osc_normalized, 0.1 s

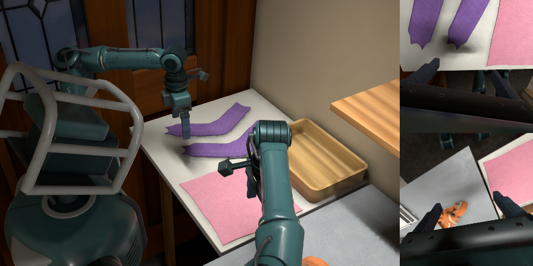R 414 -48 1014, 0 0 -100, 0 100 0, 110. L 336 378 962, 4 -6 -100, 3 -100 6, 110. Base. Camera 112 -632 1731, 21 76 -61, 96 -27 0

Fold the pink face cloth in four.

[0.000, 0.000, 0.000, 0.000, 0.000, 0.000, -1.00, -0.022, 0.015, -0.028, -0.029, 0.000, -0.027, -1.00, 0.000, 0.000, 0.000]
